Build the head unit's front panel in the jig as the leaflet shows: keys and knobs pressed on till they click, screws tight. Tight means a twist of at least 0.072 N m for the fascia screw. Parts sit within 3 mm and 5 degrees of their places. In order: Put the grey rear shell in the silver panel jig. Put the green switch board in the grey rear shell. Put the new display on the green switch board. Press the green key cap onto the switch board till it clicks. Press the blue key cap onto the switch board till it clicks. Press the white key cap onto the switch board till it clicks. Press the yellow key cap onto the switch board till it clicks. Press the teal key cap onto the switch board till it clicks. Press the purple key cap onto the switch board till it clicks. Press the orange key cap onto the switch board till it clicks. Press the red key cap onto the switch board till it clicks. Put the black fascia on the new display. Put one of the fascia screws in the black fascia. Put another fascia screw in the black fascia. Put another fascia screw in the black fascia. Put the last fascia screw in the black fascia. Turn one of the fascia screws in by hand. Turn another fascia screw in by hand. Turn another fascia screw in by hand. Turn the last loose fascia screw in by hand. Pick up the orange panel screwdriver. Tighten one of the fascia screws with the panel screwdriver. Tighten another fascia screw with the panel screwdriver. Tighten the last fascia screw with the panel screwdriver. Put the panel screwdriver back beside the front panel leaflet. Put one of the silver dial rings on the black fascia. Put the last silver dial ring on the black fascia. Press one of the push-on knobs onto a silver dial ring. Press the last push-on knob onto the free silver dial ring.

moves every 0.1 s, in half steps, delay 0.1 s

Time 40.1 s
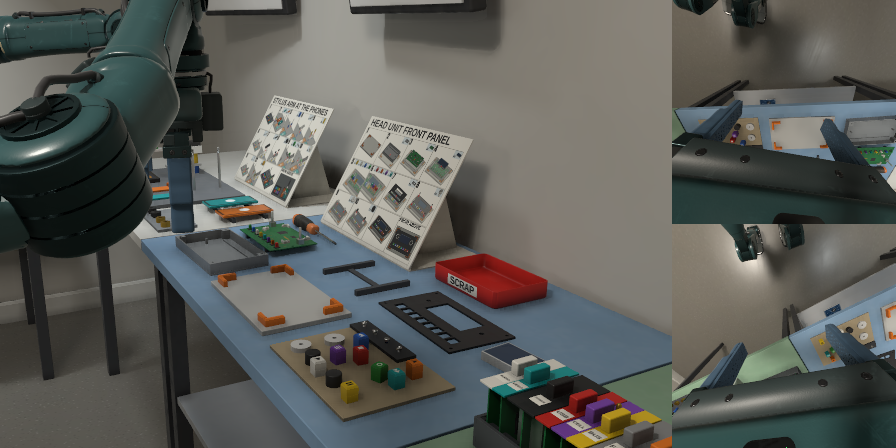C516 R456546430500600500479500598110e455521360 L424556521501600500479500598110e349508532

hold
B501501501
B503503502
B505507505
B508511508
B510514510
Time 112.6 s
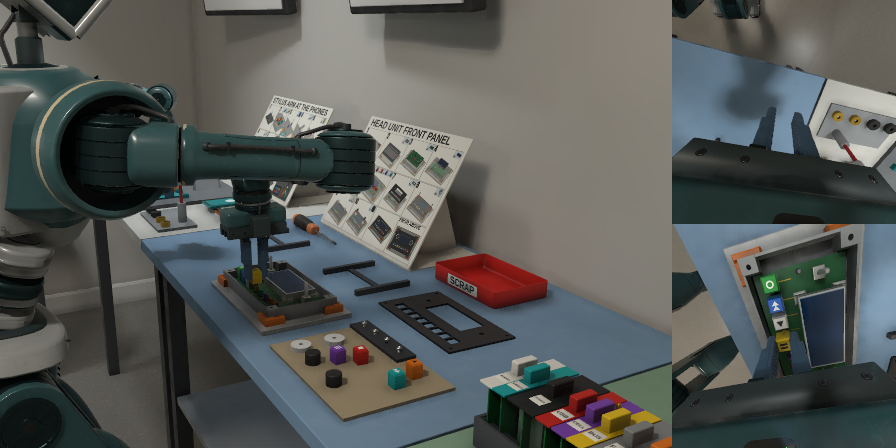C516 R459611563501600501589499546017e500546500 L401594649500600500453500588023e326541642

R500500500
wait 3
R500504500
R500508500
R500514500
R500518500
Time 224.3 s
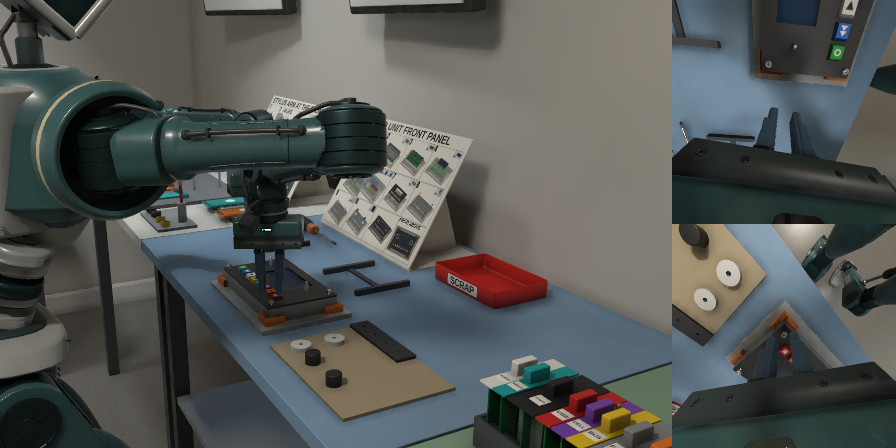C516 R469608535501600500400501503018e502534470 L459603602500600501408500461018e392551635

L544520467499468497500
L520518485501484498500
L508512496
L503504499498498499500
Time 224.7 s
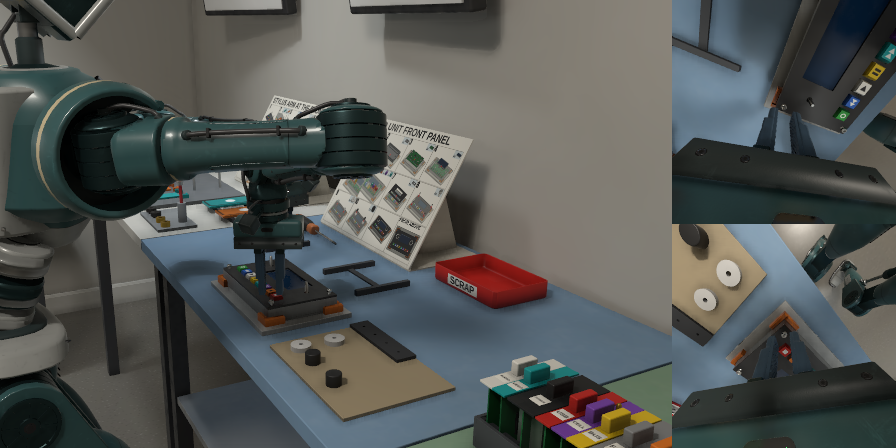C516 R469608535501600500400501503018e502534470 L469607594500600501421501439018e402554627

hold
L499500502500500500500
hold
hold
hold
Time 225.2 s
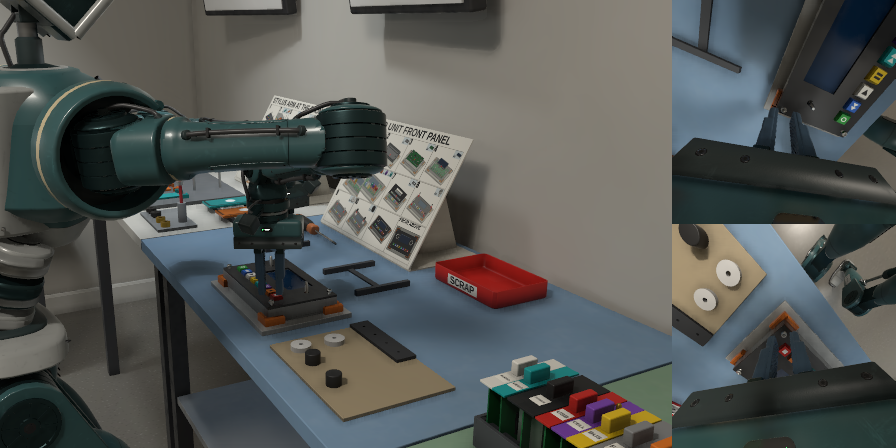C516 R469608535501600500400501503018e502534470 L470608594500600501422501438018e402554627

R500502500500486500496 L500506500500490500496e499496502
R500504500500472500500 L501512498498482499500
R500508500500458500500 L503518499498480499500
R500514500499452502500e501498506 L503520499500484500500
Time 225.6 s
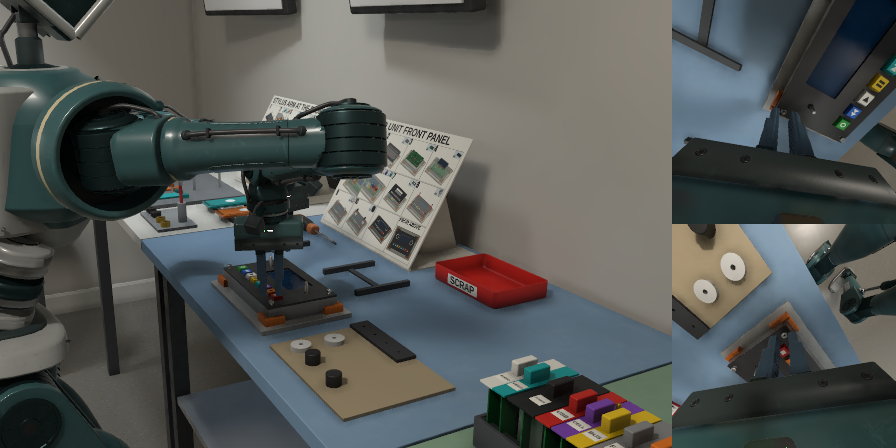C516 R469609535501600500401501489014e502534470 L470610594501600500427501431014e402554627

R500516500499464502500 L501518498500490500500
R500516500502482501500 L500512500
R500514500 L499506502
R500510500500500500486 L500502500500500500486
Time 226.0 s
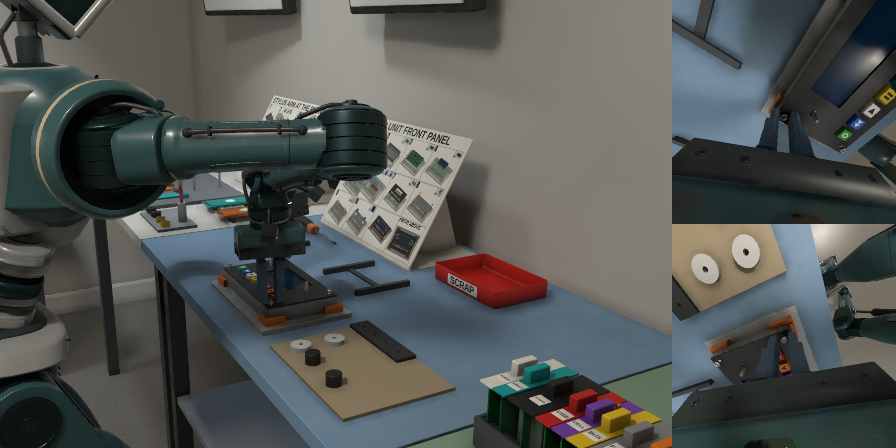C516 R469612535500600500405500467014e502534470 L470613594501600500432500427014e402556626

hold
hold
hold
R500500500500506500500 L500500500500506500500
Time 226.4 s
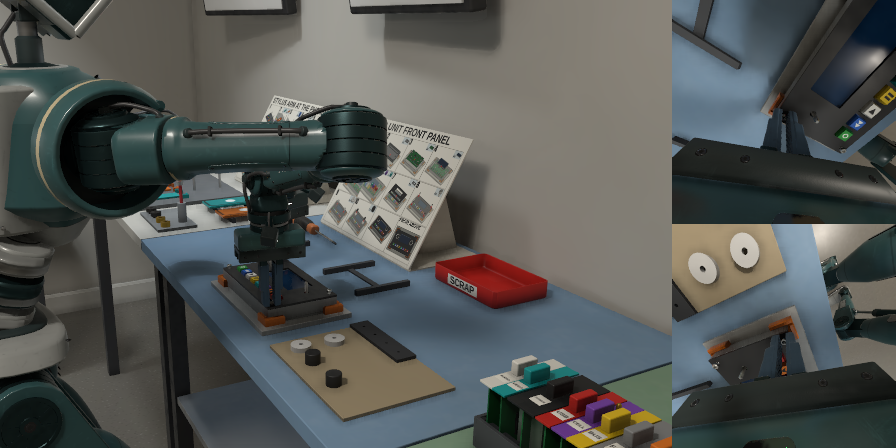C516 R469613535500600500405500468008e502535471 L470613593501600500432500427008e402556626

R500500500500532500500 L500500500500534500500
R500500500500564500500 L500500500500566500500
R500500500500590500500 L500500500500590500500
R500500500500606500500e499504497 L500500500500604500500
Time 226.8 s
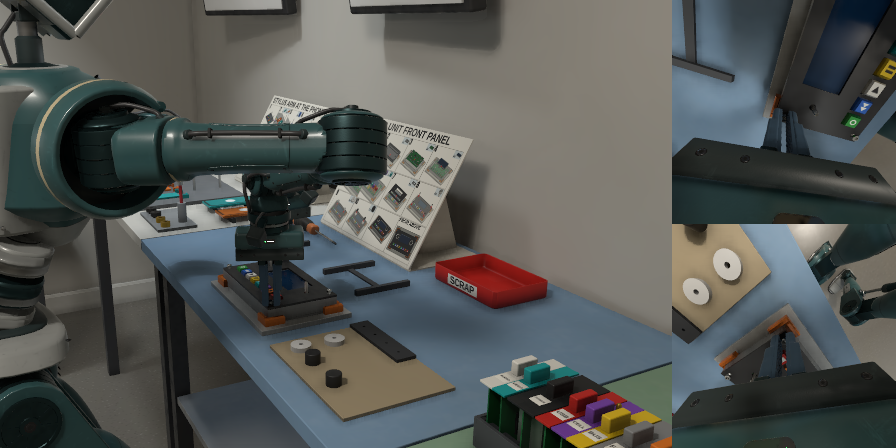C516 R469613535500600500400500500008e502536470 L470613593501600500412500453007e402556626

R500500500500612500500 L500500500500610500500e503486502
R500500500498612499500 L500500500500612500500
R500500500498612499500 L502500501500612500500
R500500500500610500500 L502500501498612499500e502490501
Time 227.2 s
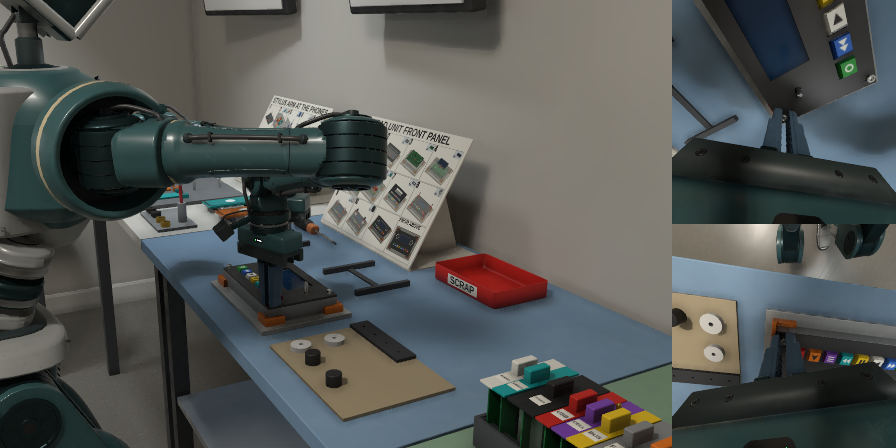C516 R469613535500600500432500573008e502537470 L470613593500600500405500532007e402553627

R500500500500612500500 L502500501498612499500
R500500500500612500500 L502500501501612498500
R500500500500612500500e499506497 L502500501501610498500
R500500500500612500500 L502500501500612500500e503490499
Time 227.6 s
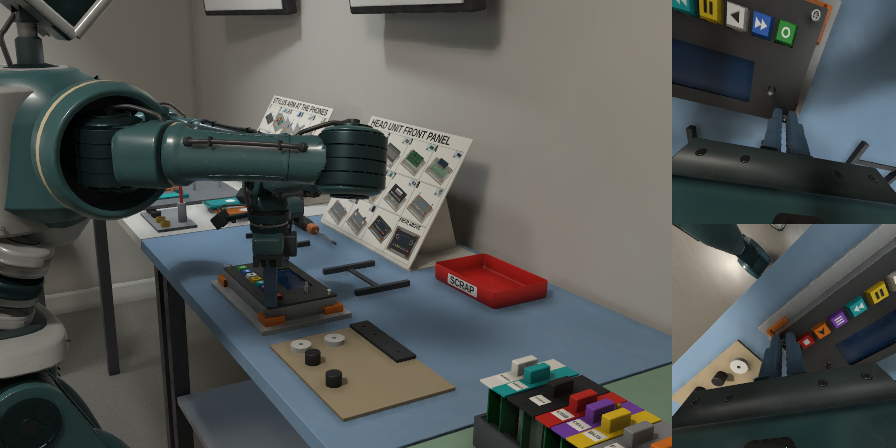C516 R469613535500600500507500600008e502540469 L470613593500600500460501592007e402552627

R500500500500612500500 L502500501500612500500
R500500500500612500500 L503500499498612499500
R500500500500612500500 L501500498498612499500e502488501
R500500500500610500500 L501500498499610497500
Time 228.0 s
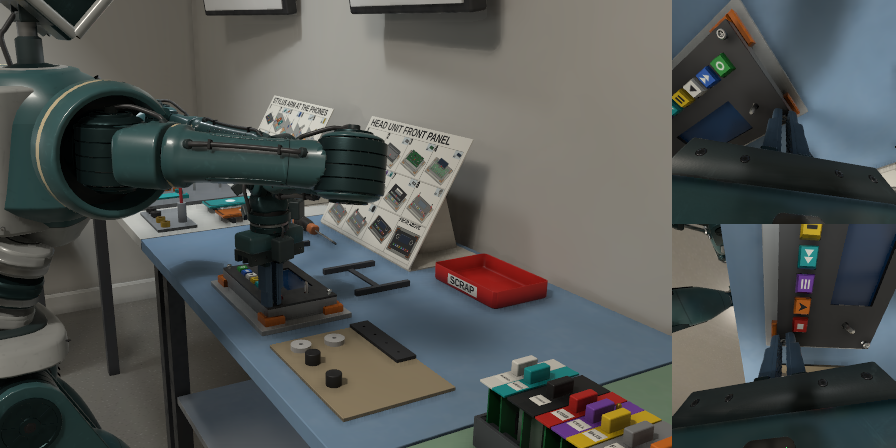C516 R469613535500600501579500561008e501542468 L470613594500600499541501591007e403551627

R500500500498610499500e501506498 L501500498501612498500
R500500500498612499500 L501500498500612500500
R500500500500612500500 L500500500500610500500
R500500500500612500500e499506497 L500500500498612499500
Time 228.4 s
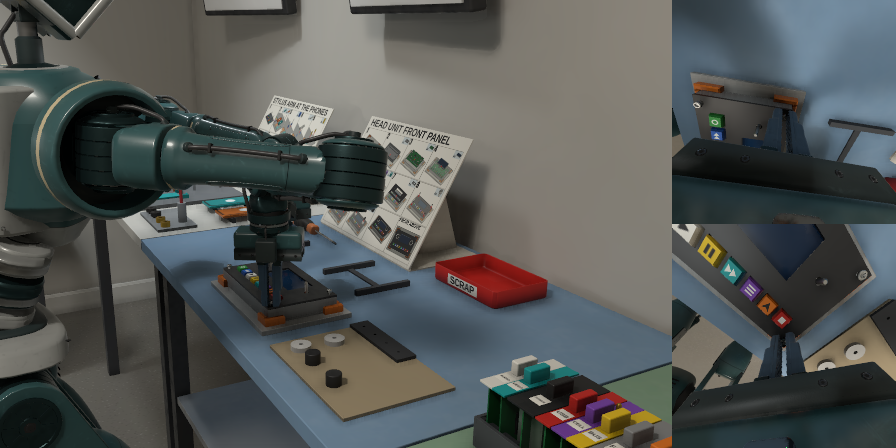C516 R469613535500600500599500484008e501544468 L470613594500600500595500532007e403549627

R500500500500612500500 L500500500498612499500
R500500500500612500500 L500500500500612500500e503488499
R500500500498610499500 L500500500500612500500
R500500500498612499500 L500500500500612500500
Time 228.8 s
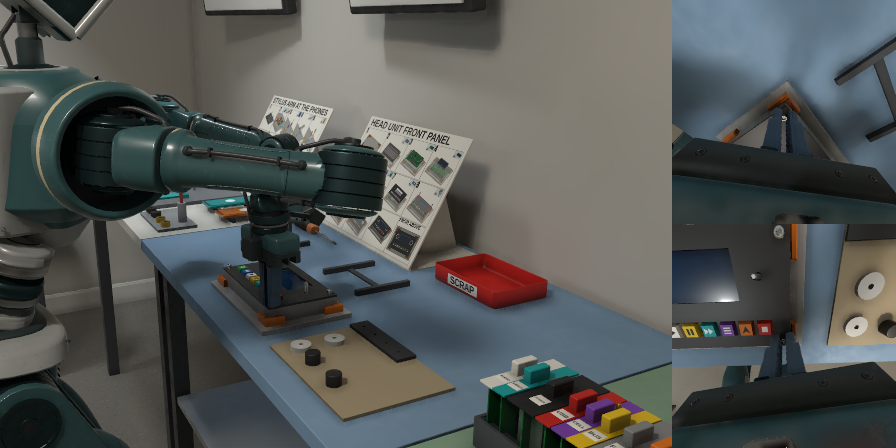C516 R469613535500600501554501416008e501546467 L470613594500600500587500451007e403548627

R500500500500612500500e498506499 L500500500500610500500
R500500500500612500500 L500500500498612499500
R500500500498610499500 L500500500498612499500
R500500500498608499500 L500500500500608500500e500494500
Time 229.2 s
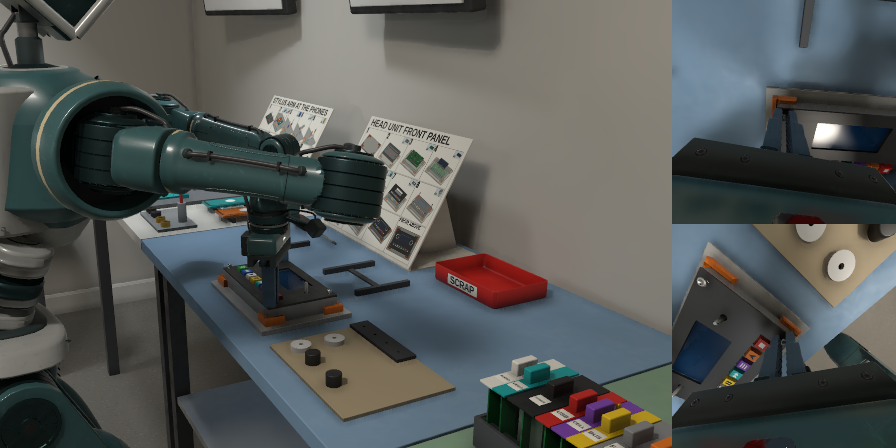C516 R469613535500600501475501403008e501547467 L470613593500600500524500403007e404547627

R500500500500586500500 L499500502500586500500
R500500500500556500515 L499500502500556500514
R500500500500528500505 L499500502500528500505
hold
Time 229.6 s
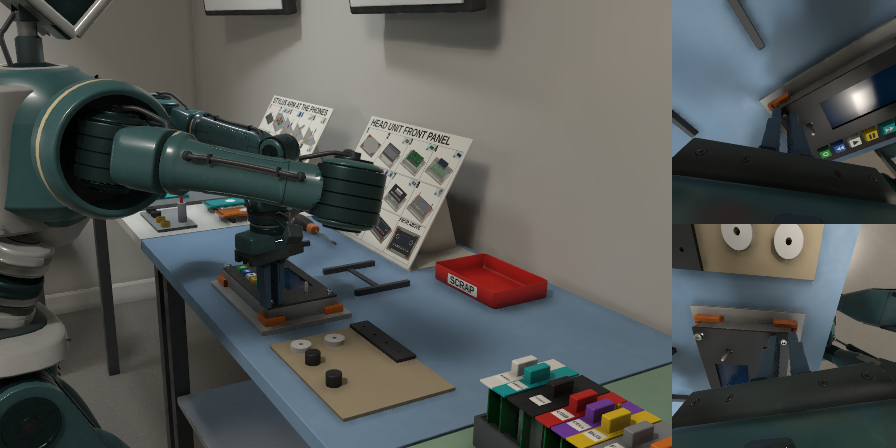C516 R469613535500600500428500431018e500549466 L470613594500600500469500405014e404546627

hold
R500498500500498500500 L501500498500496500500
R500492500500486500500 L500500500500486500500
R500488500500468500500 L500500500500470500500
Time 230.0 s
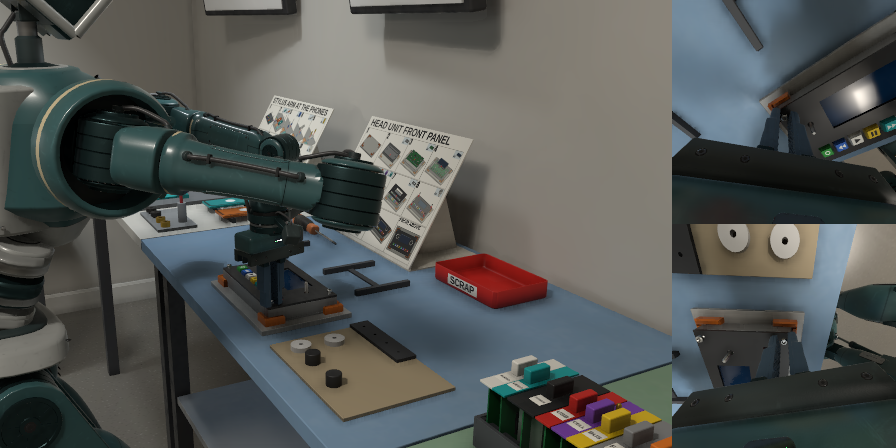C516 R469613535500600501428501431013e500550466 L470613594500600500469500405012e404547627

R500490500500436500500 L500500500500436500500e499494502
R500496500500404500500e503484502 L500500500500404500500
R500500500500390500500 L500498500500390500500
R500500500500388500500 L500500500500388500500
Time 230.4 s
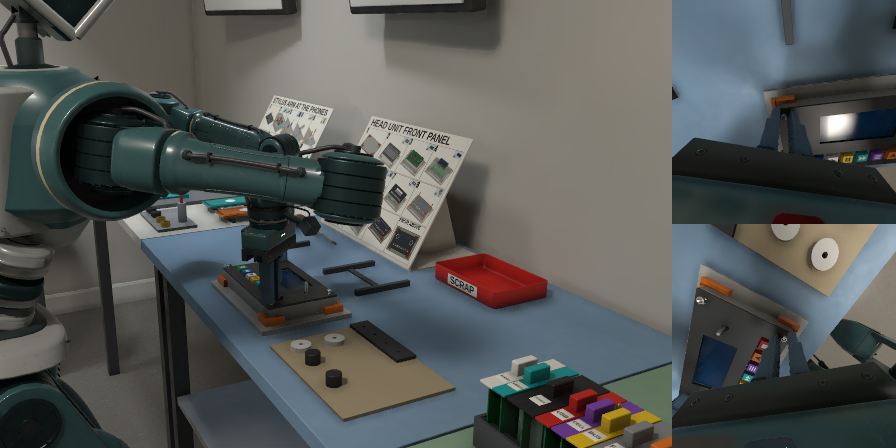C516 R469611535500600501475501403013e501547466 L470613594500600500523500403012e404546627

R500500500500388500500 L500502500500388500500
R500500500500388500500e502490501 L500500500502386501500
R500500500500386500500 L500498500502386501500
R500500500500386500500 L500500500500386500500e500502500
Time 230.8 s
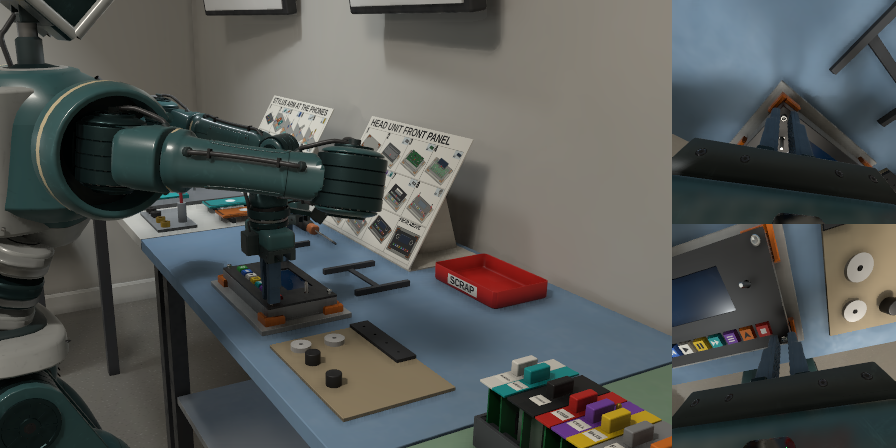C516 R469611535501600501555500416013e501546467 L470613594500600500588500452012e403548627

R500500500499388502500 L500502500500388500500
R500500500500388500500e502488501 L500500500500388500500
R500500500502386501500 L498500499499386502500
R500500500500386500500 L500500500500388500500e500502500
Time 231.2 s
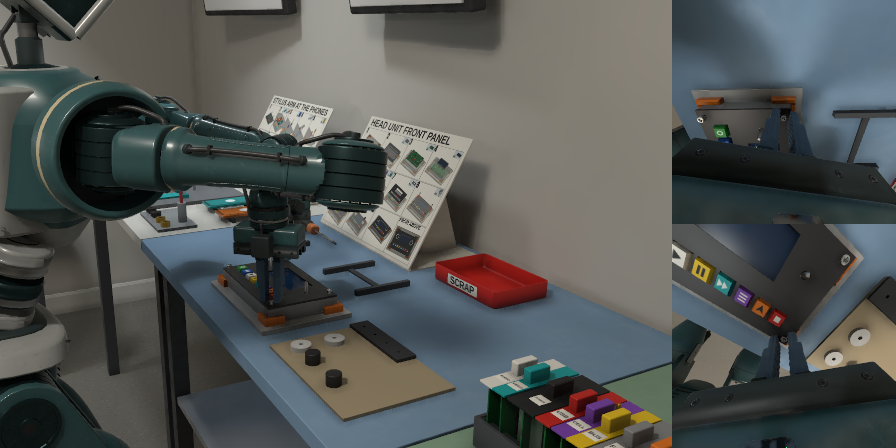C516 R469611535500600501599500485013e501544467 L470613594500600500594500533012e403549627

R500500500500388500500 L500500500500388500500
R500500500500388500500e502488501 L500500500500386500500
R500500500500388500500 L500500500499386502500
R499500502500388500500 L500500500499388502500
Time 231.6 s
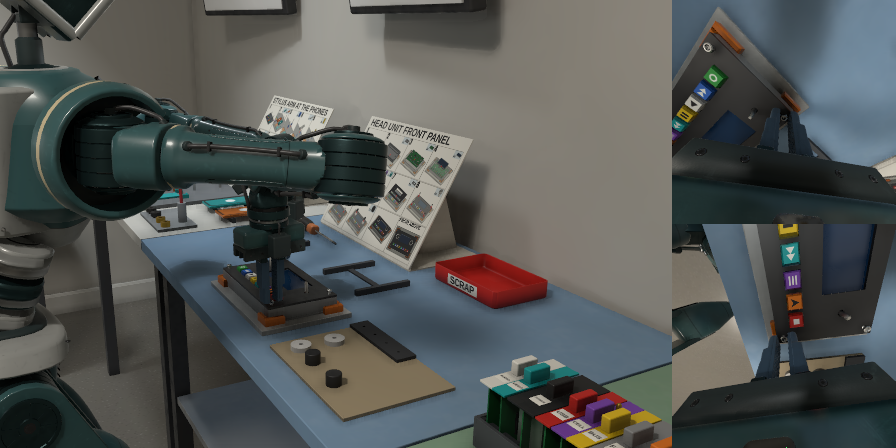C516 R469611535501600501577499564013e501542468 L470613594500600499538500593012e403550627

R500500500499388502500e501490503 L500500500500388500500e500502500
R500500500499386502500 L500500500502386501500
R500500500500386500500 L500500500500388500500
R500500500500386500500e502490501 L501502498500388500500
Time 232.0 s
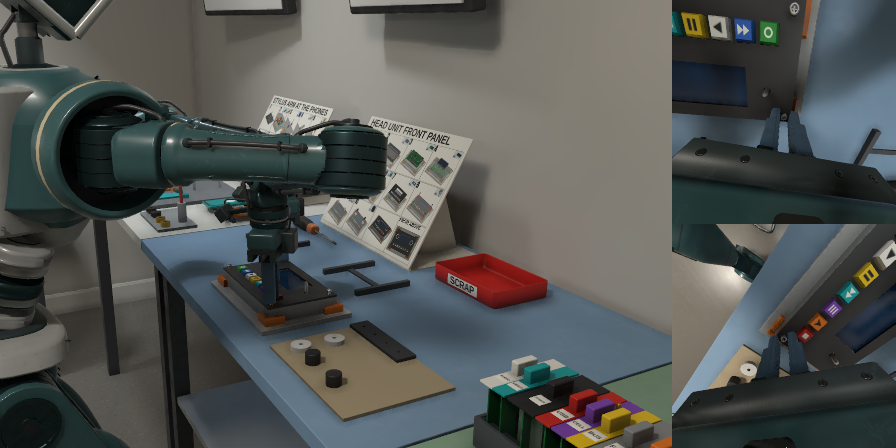C516 R469611535500600500505500600013e502540469 L470613593500600499457501590012e403551627

R500500500500386500500 L500500500500386500500
R500500500500386500500 L500500500500386500500
R500500500500388500500 L499500502500386500500e500506500
R500498500500386500500e499486504 L500498500500386500500
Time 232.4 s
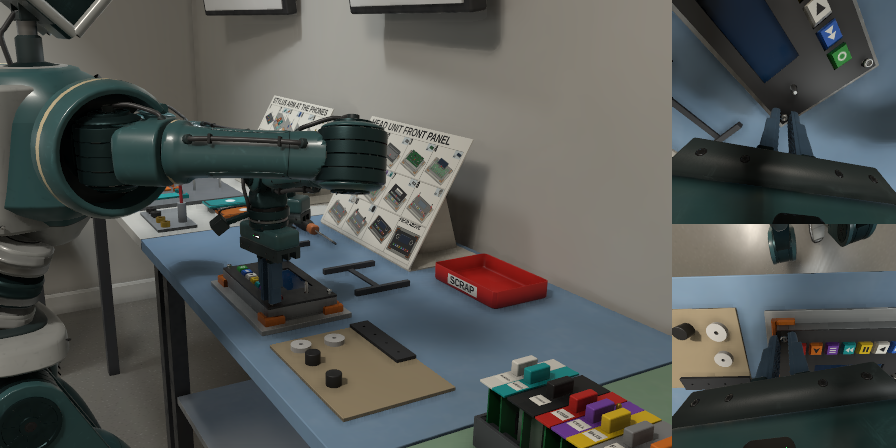C516 R469611535501600500428500570013e502538469 L470613594501600500404501528012e402554627

R500500500499386502500 L500500500500386500500
R500500500500390500500 L500500500500390500500
R500508500500402500500 L500502500499402502500
R500512500500420500500 L501500498500422500500e501506498
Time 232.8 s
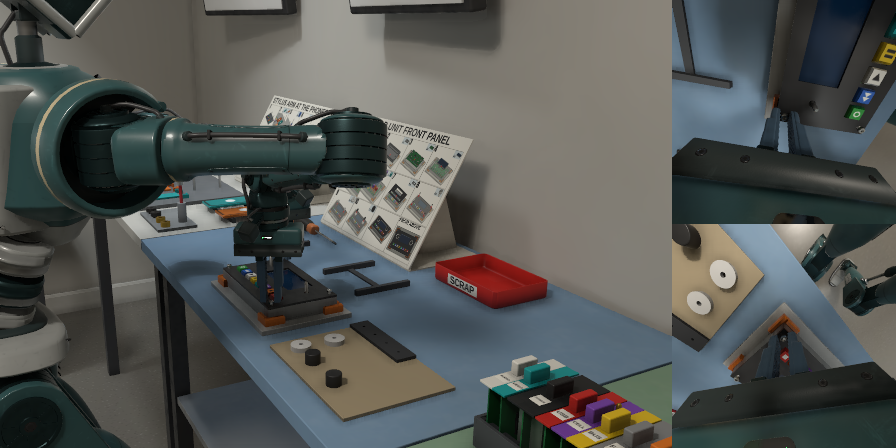C516 R469611535500600501400500496013e502536469 L470613594501600500414500449012e402555627

R500510500500454500500 L500500500500454500500
R500504500500484500500 L500498500500484500500
hold
hold
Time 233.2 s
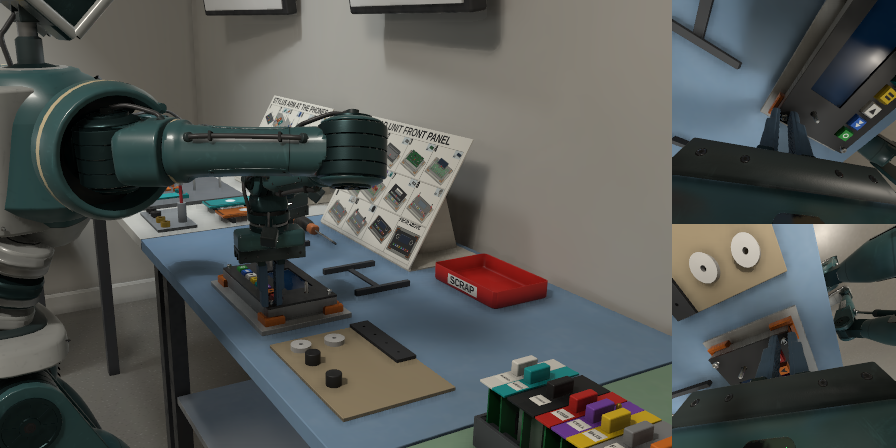C516 R469613535500600500406501467013e502537470 L470613593500600500432500427012e402556626

R500500500500502500487 L500500500500500500487
hold
hold
hold
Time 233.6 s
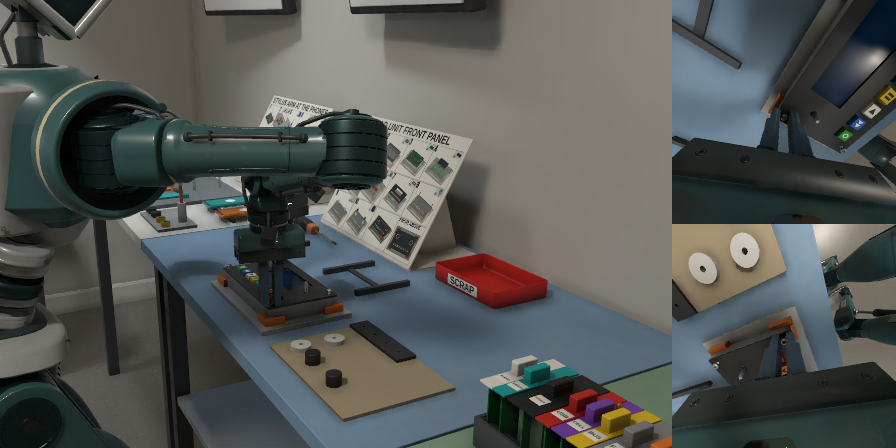C516 R469613535500600500405500468008e502537470 L470613593500600500432500427012e402556626

hold
hold
hold
hold
R500500500500506500500 L500500500500506500500
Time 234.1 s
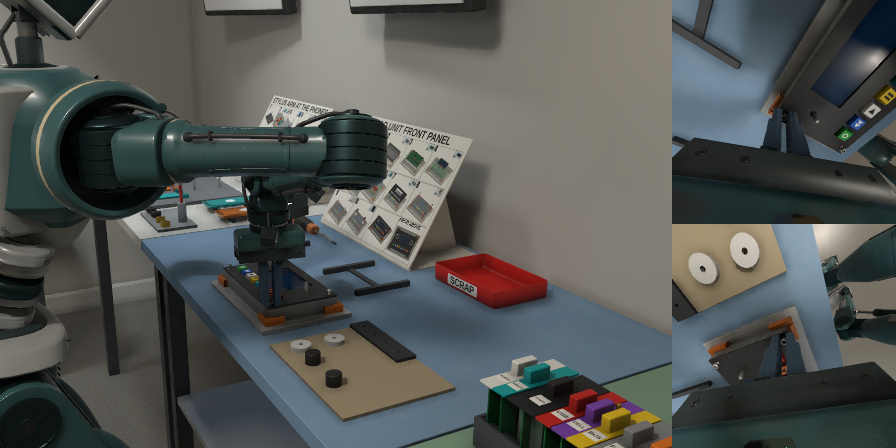C516 R469613535500600500405500468008e502537470 L470613593500600500432500427008e402556626

R500500500500532500500e501494498 L500500500500534500500
R500500500500564500500 L500500500500566500500
R500500500500590500500 L500500500500590500500
R500500500500604500500 L502500501500604500500e501486503
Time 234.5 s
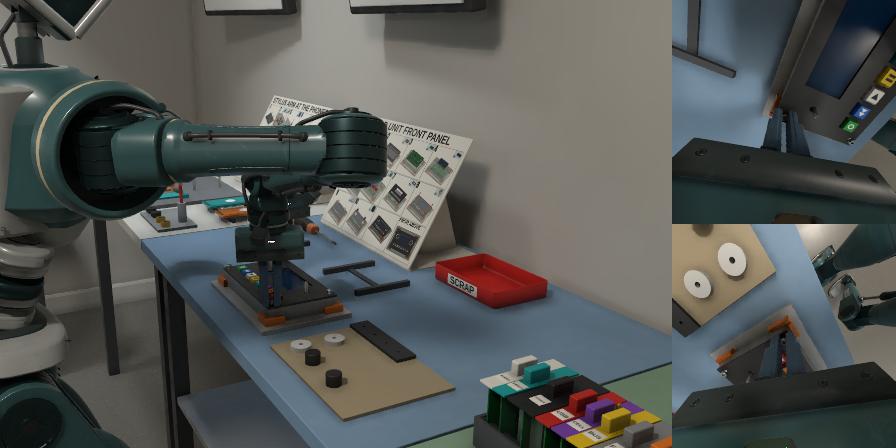C516 R469613535500600500400500491008e502537470 L470613593500600500416500446007e402556627

R500500500500612500500 L502500501500612500500
R500500500500614500500 L500502500500612500500
R500500500500612500500e499504497 L500502500499610497500e501490503
R500500500500610500500 L502500501498612499500
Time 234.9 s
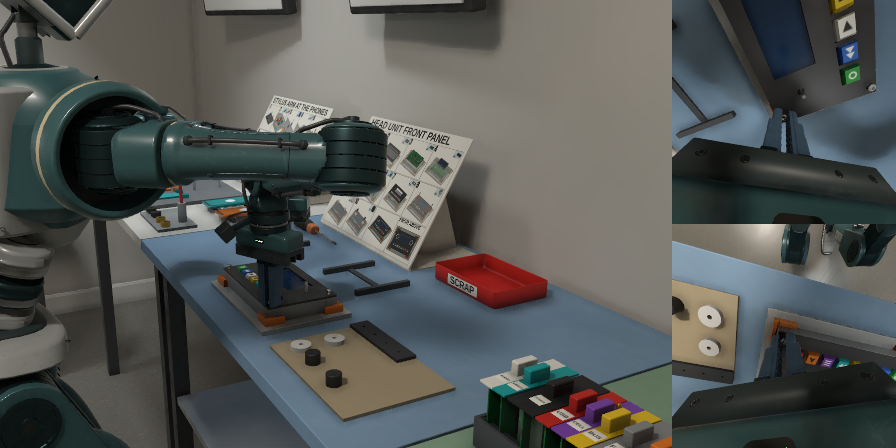C516 R469613535500600500425500566008e502539469 L470613593500600500403500522007e402554627

R500500500500612500500 L502500501500614500500
R500500500500612500500 L502500501501612498500
R500500500500612500500e499506497 L502500501501610498500e502490501
R500500500500612500500 L502500501500610500500
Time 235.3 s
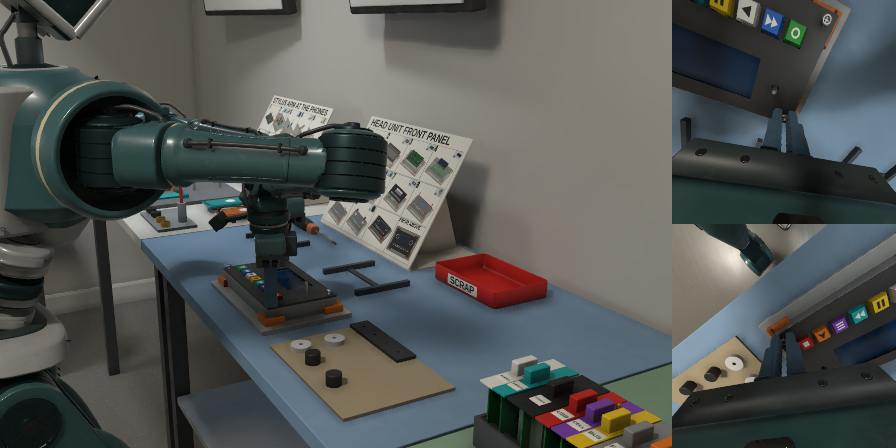C516 R469613535500600501497499600008e502541468 L470613593500600499451501587007e402552627

R500500500500612500500 L500500500500612500500
R500500500500612500500 L500500500500612500500e503488499
R500500500500612500500 L500500500498612499500
R500500500500612500500 L500500500498612499500
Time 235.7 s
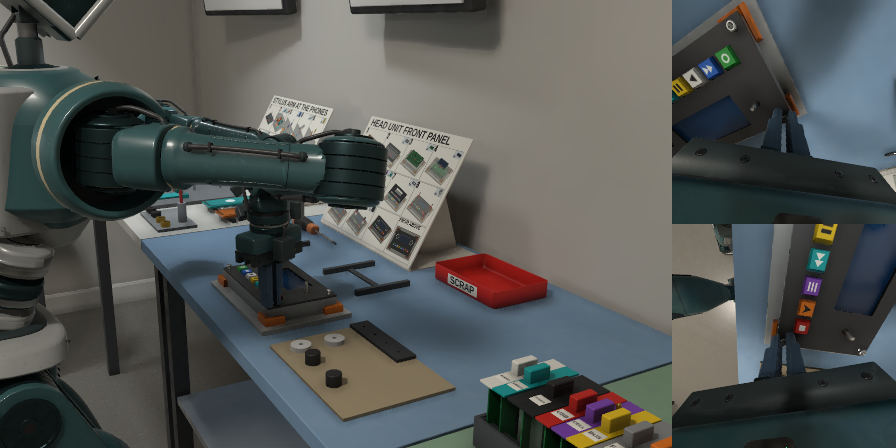C516 R469613535500600501572499569008e501543468 L470613593500600499531501595007e403550627

R502500501500610500500e499504502 L500500500500612500500
R502500501500610500500 L500500500501610498500
R502500501500612500500 L500500500501612498500e503490499
R500500500500612500500 L500500500500612500500
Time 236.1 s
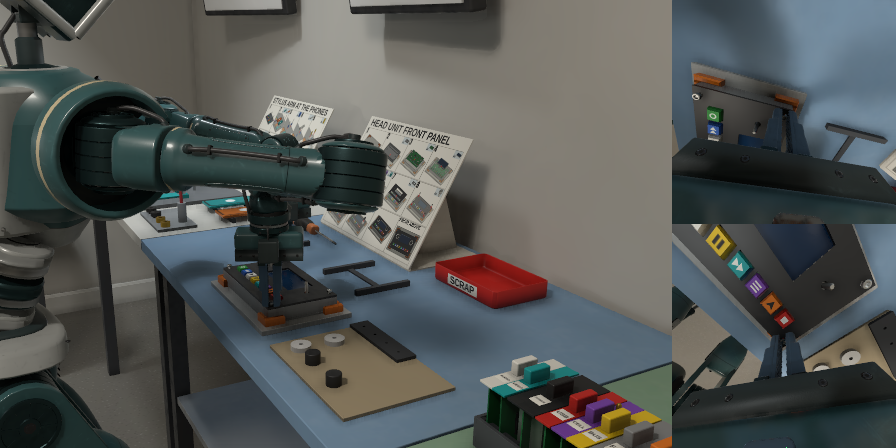C516 R469613535500600501600500494008e501545467 L470613594500600499591500541007e403549627

R500500500500612500500 L500500500500612500500
R500500500498610499500 L500500500500610500500
R500500500498612499500 L500500500500612500500e503492499
R500500500500612500500e499506497 L500500500498612499500
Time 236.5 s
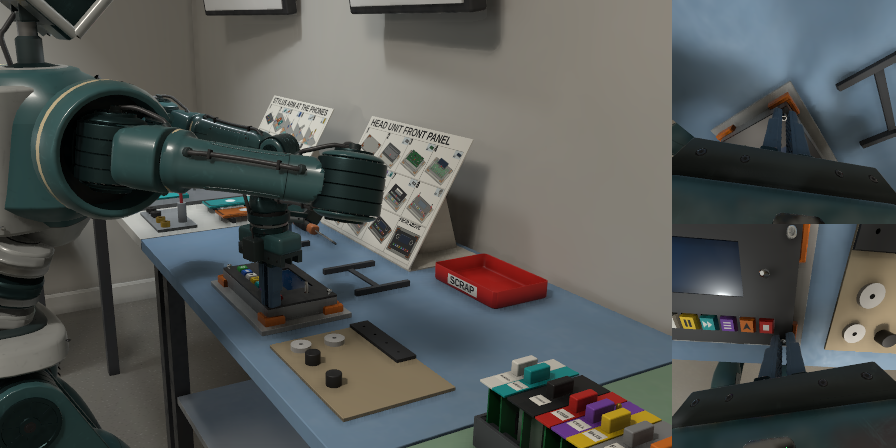C516 R469613535500600501563500422008e501547467 L470613594500600500592500461007e403548627

R500500500500612500500 L500500500498612499500
R500500500500610500500 L500500500500612500500
R500500500500612500500 L500500500500612500500
R500500500498608499500e499506497 L500500500500608500500e501492503
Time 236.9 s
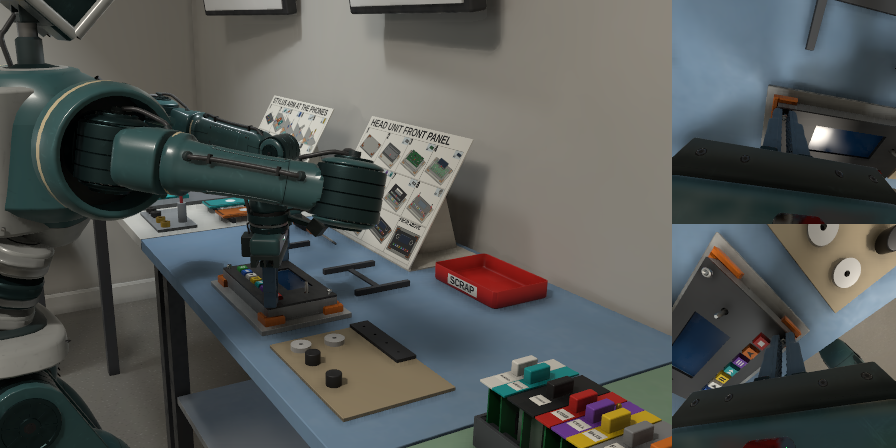C516 R469613535500600501485501401008e500550466 L470613593500600500533500406007e404547627

R500500500498584499500 L500500500500582500500
R500500500500556500515 L500500500500556500515
R500500500500528500505 L500500500500528500505
R500500500500510500500 L500500500500510500500
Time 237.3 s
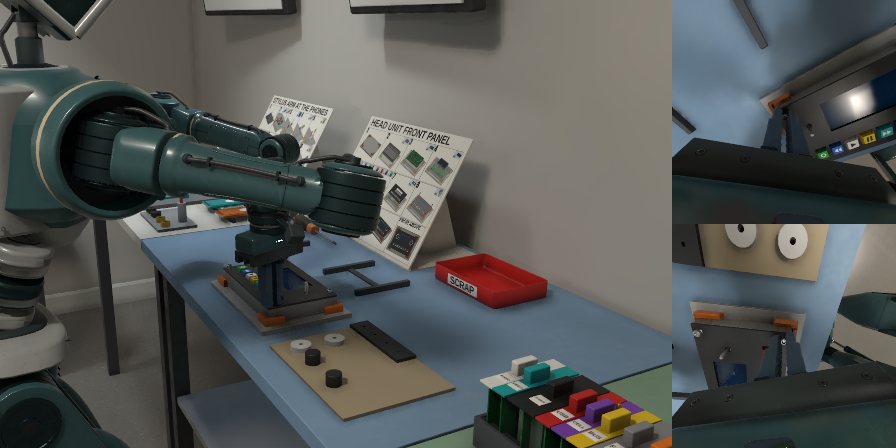C516 R469613535500600501430500429013e500551466 L470613593500600500472500404007e404546627

hold
R500498500500498500500 L500500500500498500500
R500492500500486500500 L500500500500486500500
R500488500500468500500 L500500500500468500500
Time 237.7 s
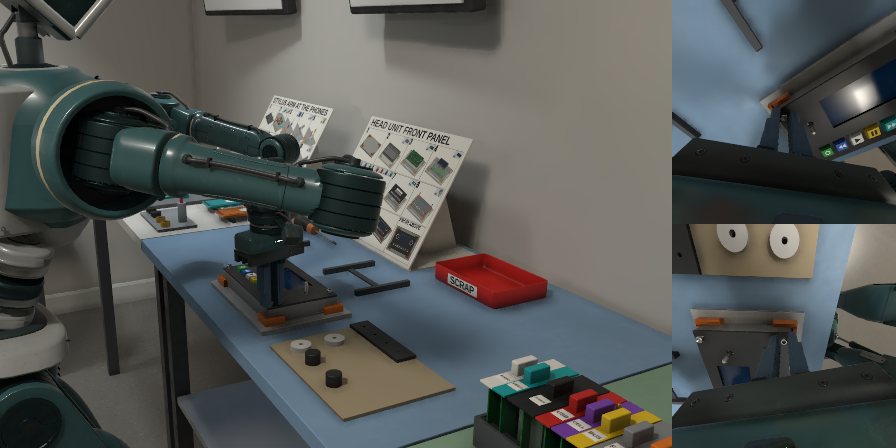C516 R469613535500600501427500432013e500551466 L470613593500600500468500405012e404546627

R500490500500434500500 L500500500500436500500
R500496500500404500500e503486502 L500500500500404500500e497500501
R500500500500390500500 L500500500500390500500
R500500500500386500500 L500500500500386500500
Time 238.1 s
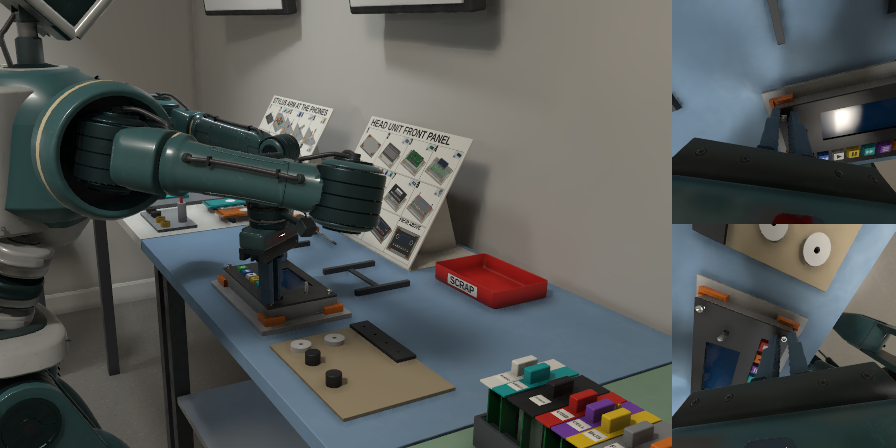C516 R469611535500600501464501407013e500549466 L470613593500600500512500401012e404547627

R500500500500386500500 L500500500500386500500e500502500
R500500500500388500500 L500500500502388501500
R500500500500388500500e502484504 L500500500502386501500
R500500500500386500500 L500500500500386500500
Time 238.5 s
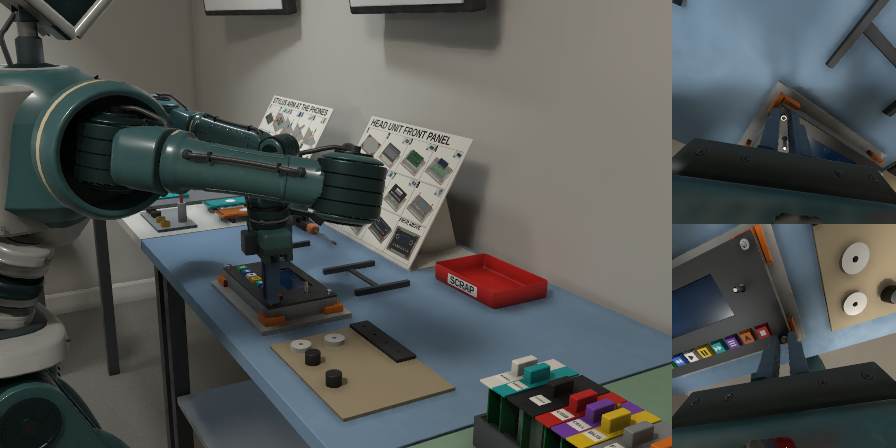C516 R469611535500600501546500411013e501547467 L470613593500600500582500442012e403547627

R500500500500386500500 L500500500500386500500e500502500
R500500500499386502500 L500500500500386500500
R500500500499386502500 L500500500500386500500
R500500500502388501500 L500502500499388502500
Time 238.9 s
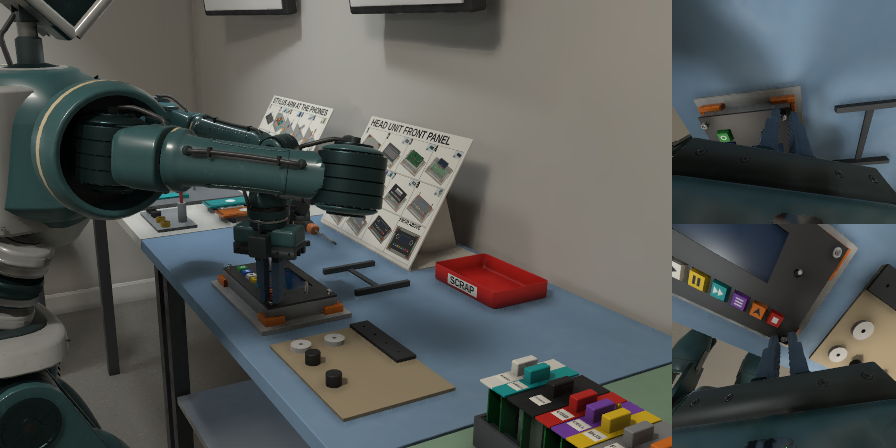C516 R469611535500600500597500475013e501545467 L470613593500600500597500523012e403548627

R500500500502386501500e502488501 L500500500499386502500e501502498
R500500500500386500500 L500500500500388500500
R500500500500386500500 L500500500502386501500
R500500500500388500500 L500500500500386500500
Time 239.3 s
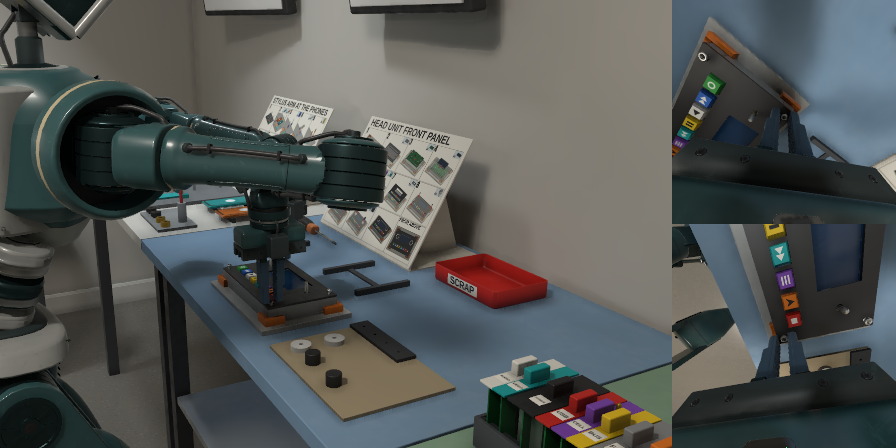C516 R469611535500600500583500555013e501543468 L470613593500600499548501588012e403550627

R500500500500388500500e501488503 L500500500500388500500e500504500
R500500500500386500500 L499500502500386500500
R500498500500386500500 L500500500500386500500
R500500500499388502500 L500500500500388500500e501508498
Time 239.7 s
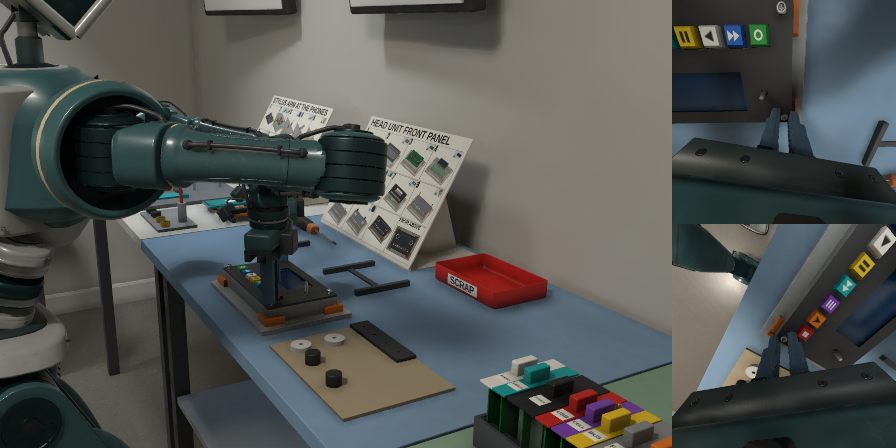C516 R469611535501600501515499599013e501541468 L470613594501600500466501594012e403551627

R500500500499388502500e501488506 L500500500500388500500
R500500500500386500500 L500500500500386500500
R500500500502388501500 L500500500499388502500
R500500500500388500500 L500500500499388502500e501506498
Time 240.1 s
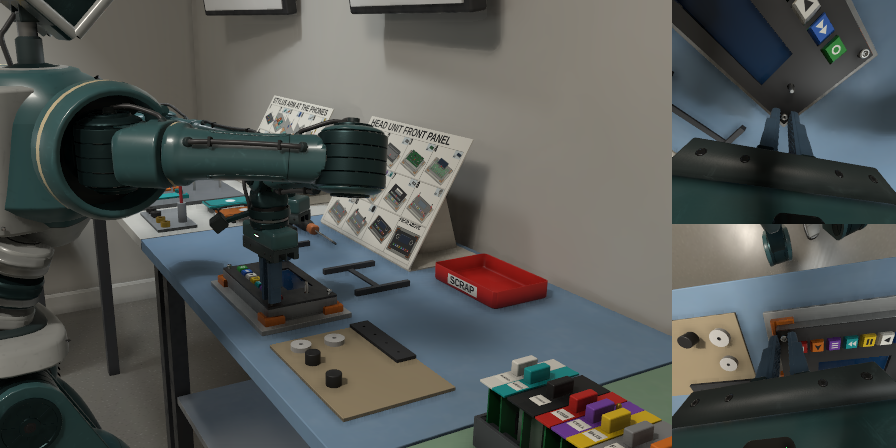C516 R469611535500600500436500577013e502539469 L470613594501600500407501537012e402553627

R500500500500388500500e499488504 L500500500500388500500e499498502
R500500500500388500500 L500500500500388500500
R500506500500402500500 L500498500500402500500
R500512500500422500500 L500500500500422500500
